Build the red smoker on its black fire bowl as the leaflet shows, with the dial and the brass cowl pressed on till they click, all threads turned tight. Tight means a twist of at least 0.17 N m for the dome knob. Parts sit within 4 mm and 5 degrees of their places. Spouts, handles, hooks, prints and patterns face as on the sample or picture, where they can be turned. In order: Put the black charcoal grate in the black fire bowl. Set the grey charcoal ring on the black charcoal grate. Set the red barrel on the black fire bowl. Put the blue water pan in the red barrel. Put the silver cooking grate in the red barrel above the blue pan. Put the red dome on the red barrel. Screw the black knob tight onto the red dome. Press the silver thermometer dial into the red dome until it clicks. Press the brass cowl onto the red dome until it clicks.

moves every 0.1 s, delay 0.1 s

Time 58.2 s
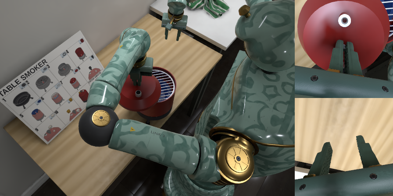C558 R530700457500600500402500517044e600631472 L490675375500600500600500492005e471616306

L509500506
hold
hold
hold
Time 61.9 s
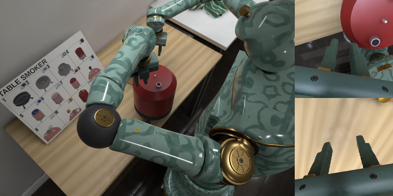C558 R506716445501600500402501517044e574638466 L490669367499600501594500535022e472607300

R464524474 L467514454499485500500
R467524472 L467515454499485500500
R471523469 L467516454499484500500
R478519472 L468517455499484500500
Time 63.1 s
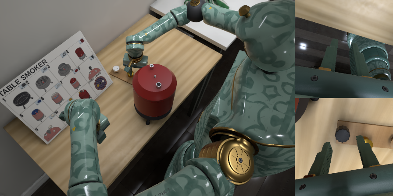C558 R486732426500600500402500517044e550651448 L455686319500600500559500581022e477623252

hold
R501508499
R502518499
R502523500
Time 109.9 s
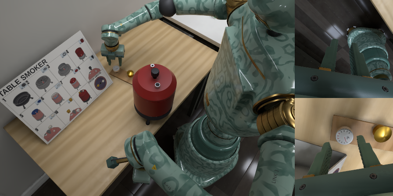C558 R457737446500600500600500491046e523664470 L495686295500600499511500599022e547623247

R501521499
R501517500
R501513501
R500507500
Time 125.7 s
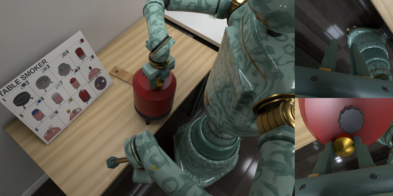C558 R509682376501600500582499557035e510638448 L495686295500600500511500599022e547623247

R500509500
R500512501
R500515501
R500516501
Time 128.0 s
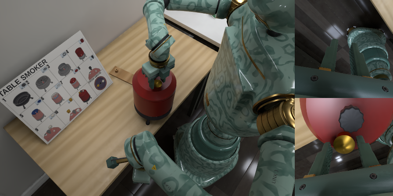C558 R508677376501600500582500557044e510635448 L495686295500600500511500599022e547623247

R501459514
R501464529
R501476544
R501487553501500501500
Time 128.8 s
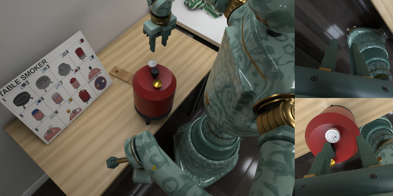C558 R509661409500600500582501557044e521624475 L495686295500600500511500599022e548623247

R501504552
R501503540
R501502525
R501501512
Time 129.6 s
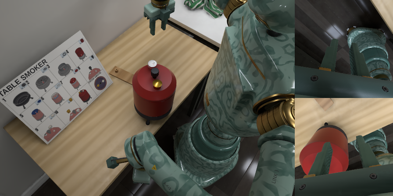C558 R510662430500600500582500557044e538626494 L495686295500600500510500599022e547623247

hold
R500500500
hold
hold
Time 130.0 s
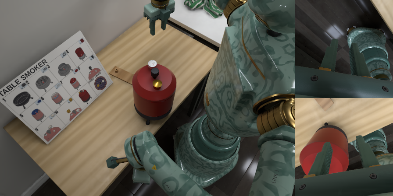C558 R510662430500600500582500557044e538626494 L495686295500600500511500599022e547623247

hold
hold
hold
hold
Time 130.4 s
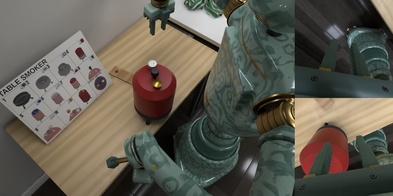C558 R510662430500600500582500557044e538626494 L495686295500600500511500599022e547623247

done
